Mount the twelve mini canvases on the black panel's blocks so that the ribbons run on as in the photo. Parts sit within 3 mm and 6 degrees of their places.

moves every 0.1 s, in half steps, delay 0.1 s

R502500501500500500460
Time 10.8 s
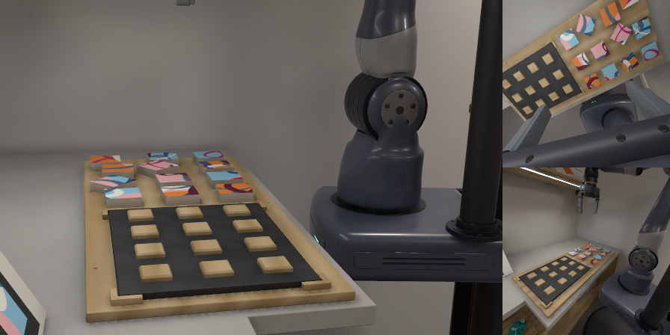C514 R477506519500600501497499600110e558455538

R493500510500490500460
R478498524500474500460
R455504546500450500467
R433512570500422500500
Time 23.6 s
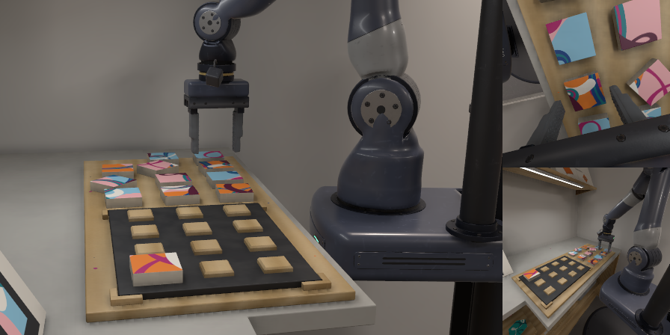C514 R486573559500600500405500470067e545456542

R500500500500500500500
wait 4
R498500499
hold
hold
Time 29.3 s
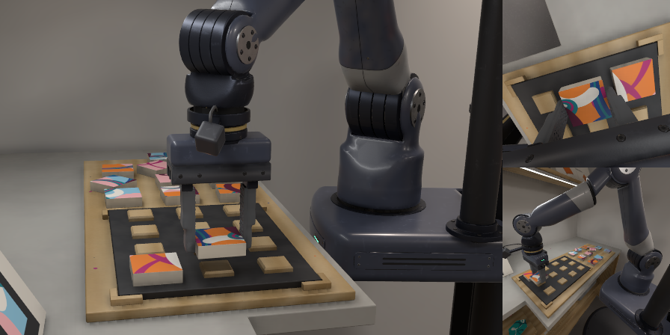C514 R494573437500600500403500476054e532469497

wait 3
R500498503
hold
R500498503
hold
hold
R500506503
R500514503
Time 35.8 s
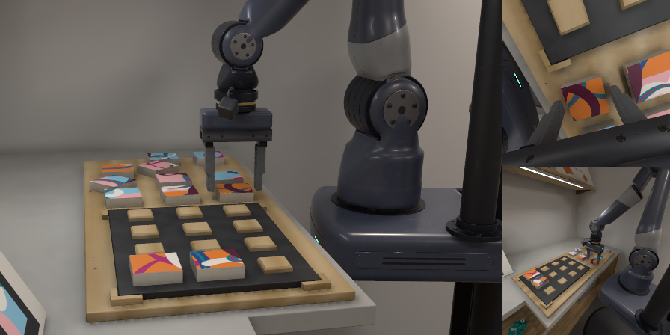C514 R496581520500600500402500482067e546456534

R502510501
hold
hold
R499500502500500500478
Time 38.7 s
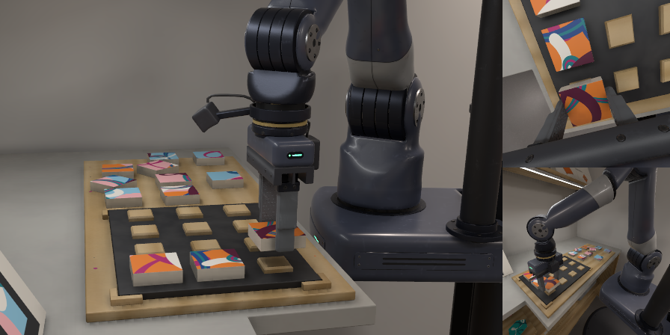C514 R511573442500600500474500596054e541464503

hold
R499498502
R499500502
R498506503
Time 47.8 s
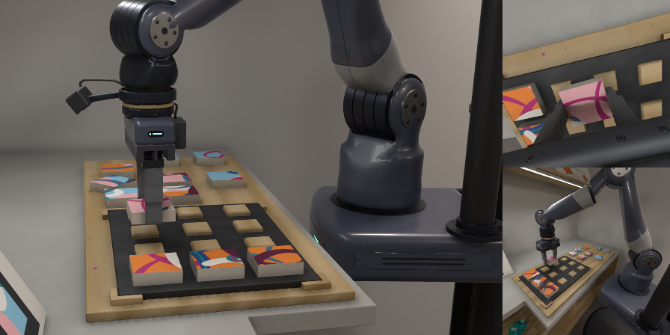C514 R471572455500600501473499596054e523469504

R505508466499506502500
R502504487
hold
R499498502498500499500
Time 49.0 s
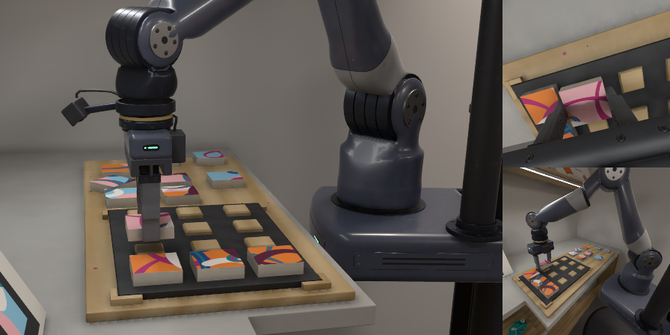C514 R472573450500600500476500597054e522471502

hold
R500506503
R500514503
R500520503
R500520503
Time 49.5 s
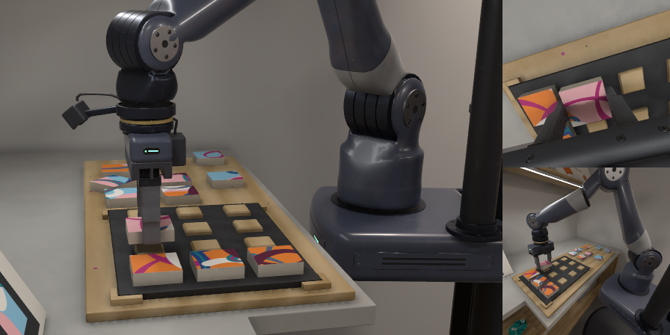C514 R472575450500600500476500597054e522471501

R500518503
R502516501
R502512501
R500508503
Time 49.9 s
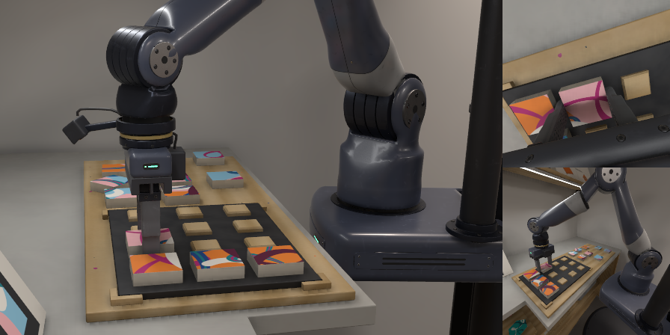C514 R472579450500600500476500597054e520473499

hold
R500502503
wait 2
R500498503
hold
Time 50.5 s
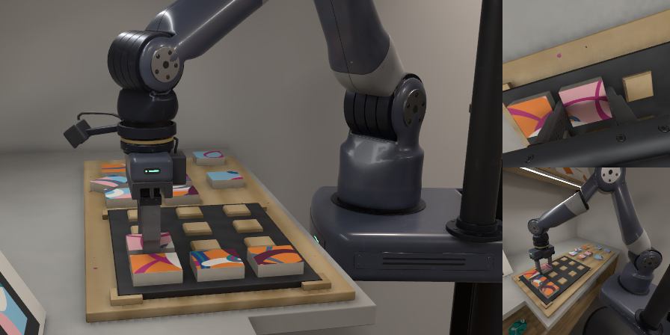C514 R472580450500600500476500597054e520473499

hold
hold
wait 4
R502498501500500500510
R502498501500500500506
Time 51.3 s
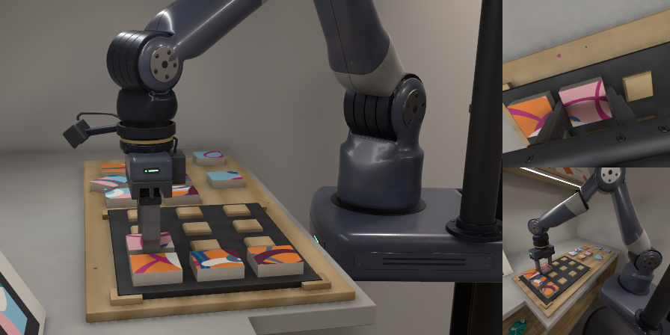C514 R472580450500600500476500597060e520473500

hold
hold
hold
R500490503
R500478503
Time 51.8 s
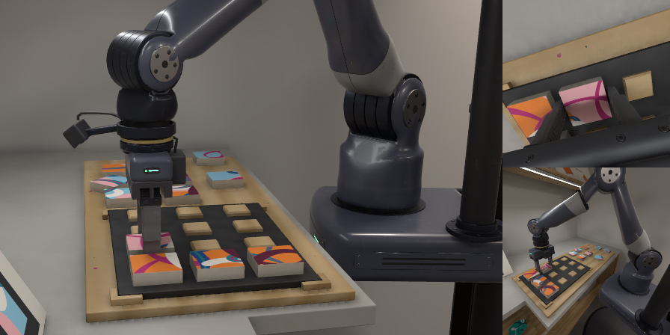C514 R472579450500600500476500597060e520473500

R500466507
R502460521500500500507
R502464556
R504472594500498500500
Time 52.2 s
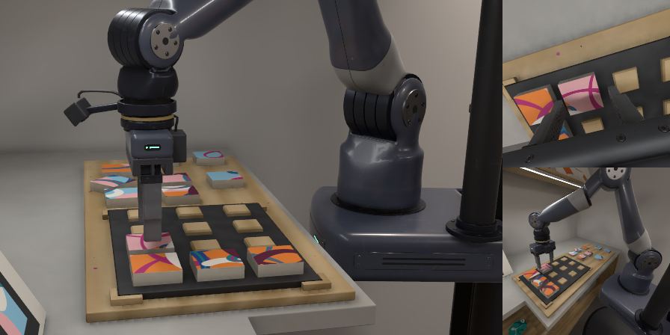C514 R472572456500600500476500597067e524469505

R506484622500496500500
R507494638
R507502641502498501500
R507508645502496501500
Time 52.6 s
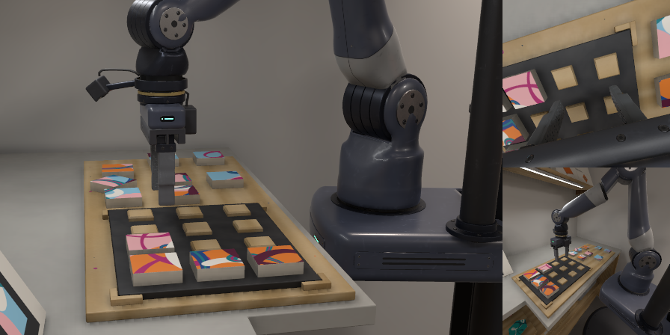C514 R473570484500600499474500596067e530461520

R506510642
R505512630501498498500
R504510597
R502508563502498501500
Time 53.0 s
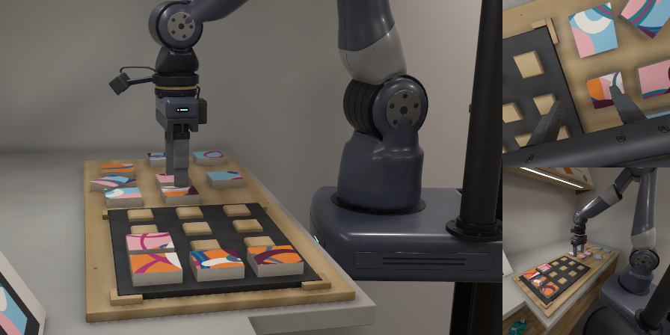C514 R474573511500600499472501596067e534459531

R502504528
R500502510
hold
hold
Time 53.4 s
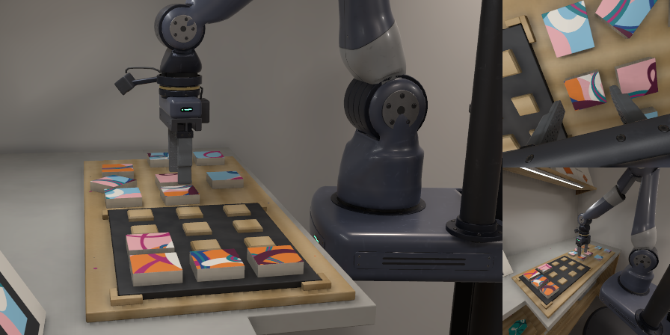C514 R474573515500600500471500596067e535458532

hold
R500500500
R500506500
R500514500
R500522500
R500526500
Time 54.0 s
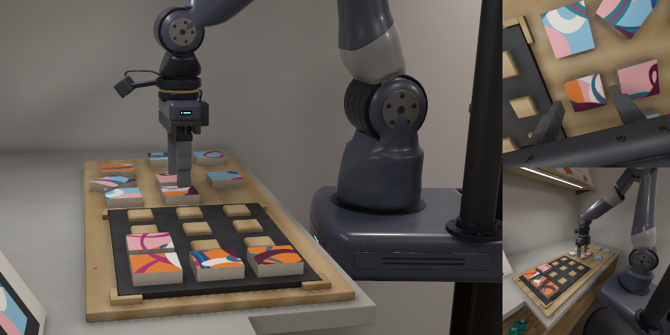C514 R474576514500600500471500596067e532459531

R500526500
R502522501
R502516501
R500512500
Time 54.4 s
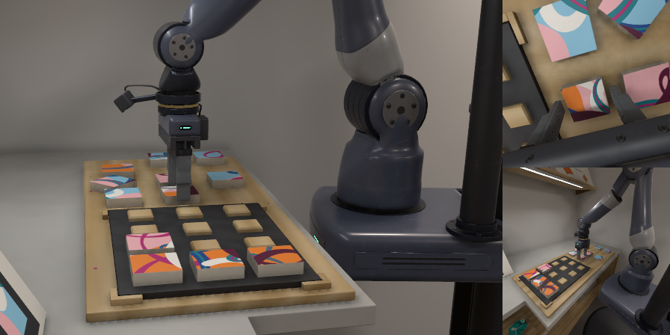C514 R474581514500600500471500596067e529461530

hold
hold
R502498501500500500478
hold
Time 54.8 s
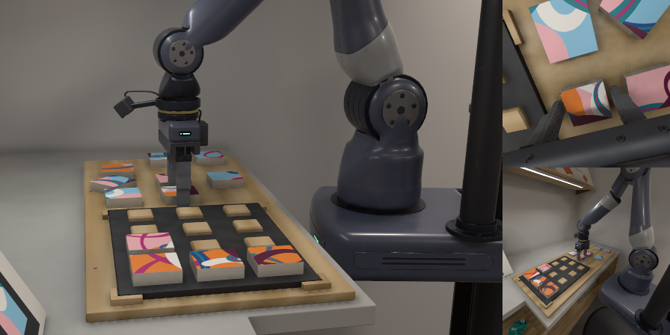C514 R474582514500600500471500596067e528461529

hold
hold
hold
R500500503
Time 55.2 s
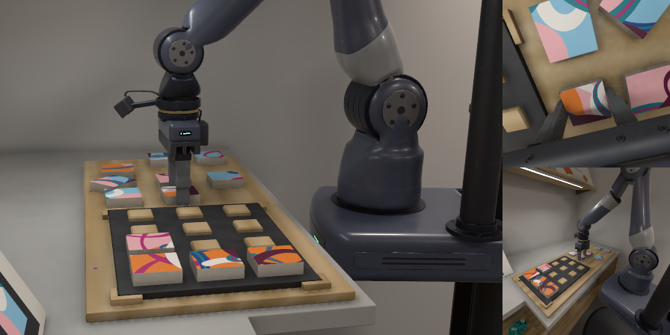C514 R474582514500600500471500596055e528461529

hold
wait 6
R500488500
R501472498
R502456494
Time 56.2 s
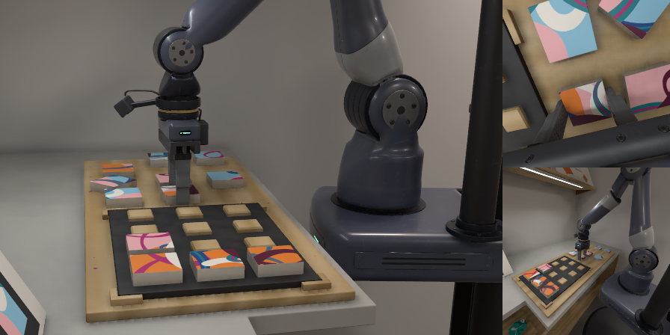C514 R474580514500600500471500596054e530460530

R505450486
R513454455500502500500
R521466419
R528480389500502500500
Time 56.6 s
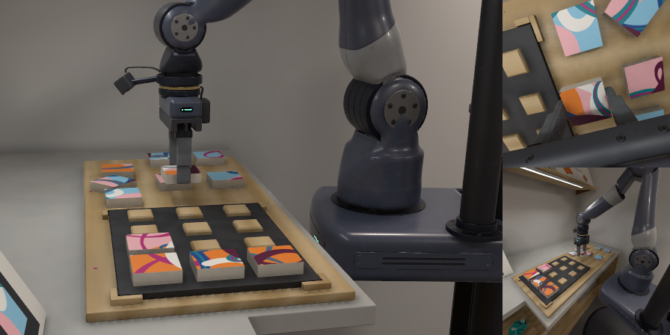C514 R476571507500600500472499596054e537458529

R531496377498504499500
R533504368
R534508367498502499500
R535512370498504499500
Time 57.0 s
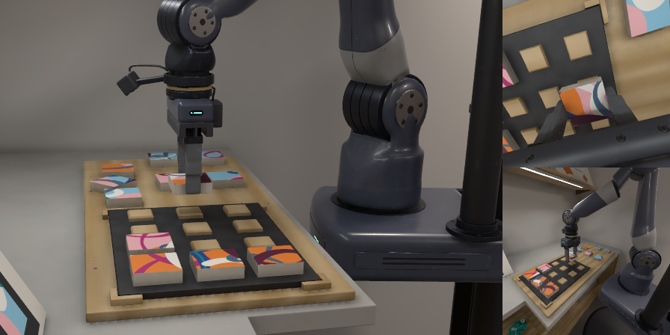C514 R482570480500600501474499596054e535460518

R531514377
R525514407498502499500
R518510441
R508506471497502500500
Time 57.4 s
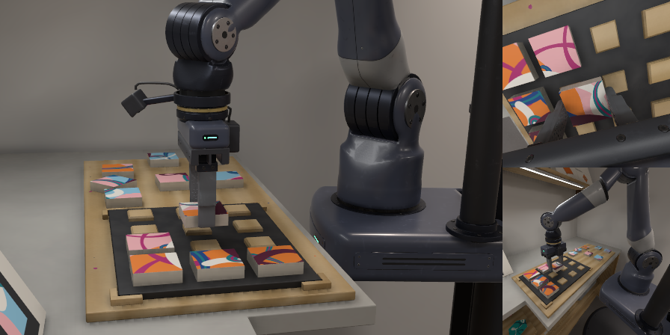C514 R488572458500600501476499597054e533464509

hold
hold
hold
R499506502
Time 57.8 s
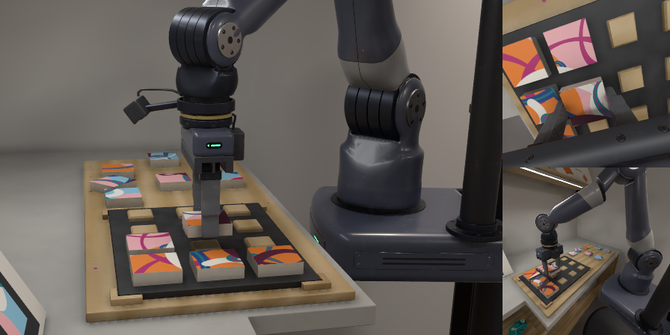C514 R489573454500600500476500597054e533465507

R499514502
R500520503500498500500
R500520503
R500518503
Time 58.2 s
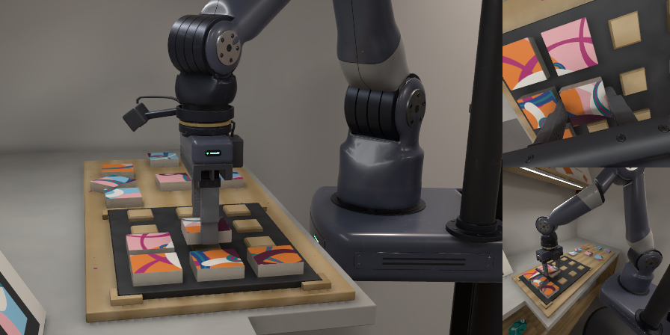C514 R489576454500600500476500597054e531466505

R500516503
R500512503
R500508503
R500504500
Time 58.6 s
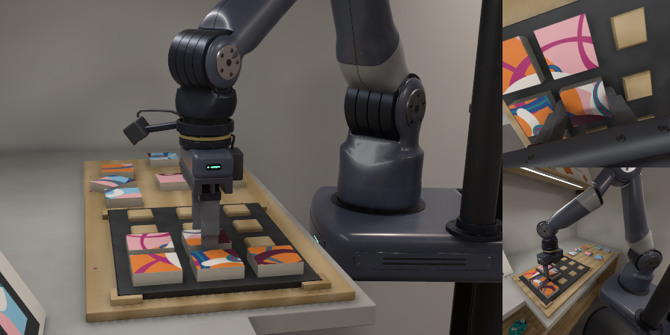C514 R489580454500600500476500597054e530467504

hold
hold
R500498503
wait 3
R500500500500500500510
R500500500500500500506
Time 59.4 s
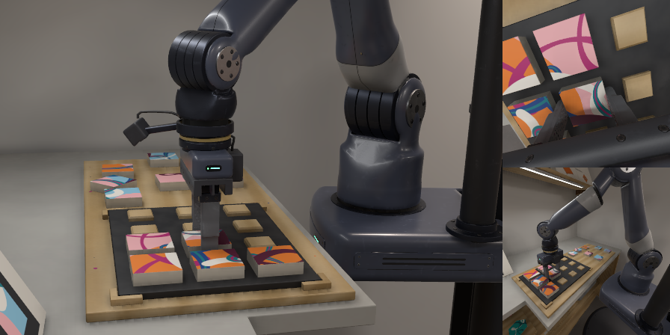C514 R489580454500600500476500597055e530467504

R500498503
hold
R500496503
R500488500
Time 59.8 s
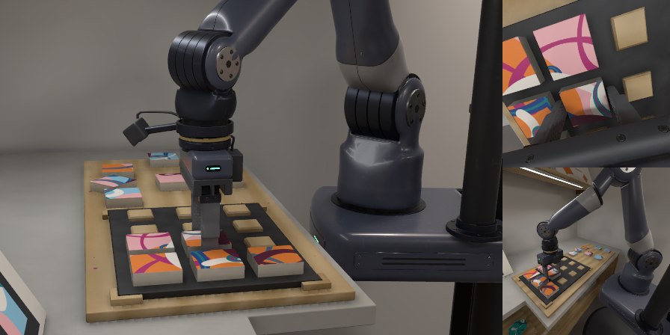C514 R489580454500600500476500597060e530467504

R500476500
R499464504
R494462515500500500504
R485466534
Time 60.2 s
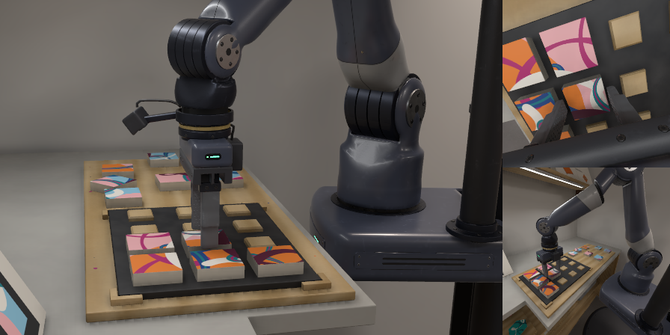C514 R488574455500600500476500597061e532465507

R475476556
R463488579500502500500
R453496597
R447498612
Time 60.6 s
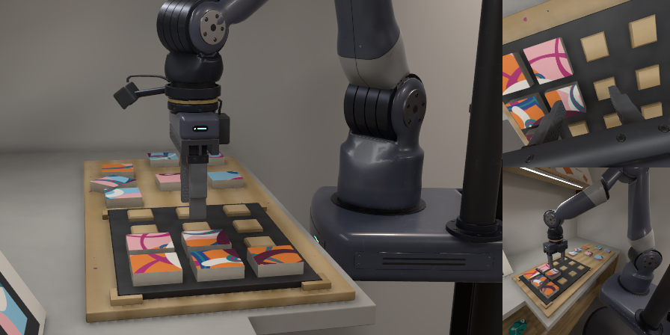C514 R482570469500600500476500597064e532462516

R443500617
R440500622
R441500623500502500500
R441498623
